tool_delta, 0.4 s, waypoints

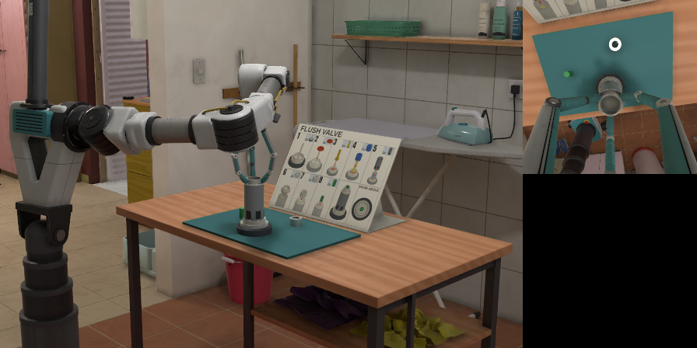R -24 502 2173, 0 100 0, 7 0 -100, 41, tips 0 -26 198, 24 14 198, -23 14 198. Base. Camera 671, 0 22 98, 100 0 0

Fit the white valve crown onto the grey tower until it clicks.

R500501517500499500485t500518495i476486493m522486493 B500500500
